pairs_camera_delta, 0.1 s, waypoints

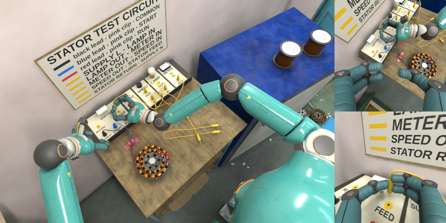R -232 -29 988, -90 -30 32, 39 -86 31, 3, tips 0 -11 129, 12 9 130, -12 10 131. L -240 93 780, 17 -4 98, 94 31 -15, 29, tips 0 24 130, 12 -23 131, -12 -22 131. Base. Camera 942, -3 -46 -88

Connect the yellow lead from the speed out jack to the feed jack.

R: position x=+0 y=+0 z=-1 rotation rx=-0.2 ry=+0.0 rz=+0.0 grip=-3 thumb thumb_x=+0 thumb_y=+19 thumb_z=-14 index index_x=+0 index_y=-16 index_z=-10 middle middle_x=+0 middle_y=-17 middle_z=-11 | L: position x=+0 y=+0 z=+0 grip=-1 thumb thumb_x=+0 thumb_y=+0 thumb_z=+0 index index_x=+0 index_y=+0 index_z=+0 middle middle_x=+0 middle_y=+0 middle_z=+0 | base forward=-1 left=+0 turn_left=+0.0
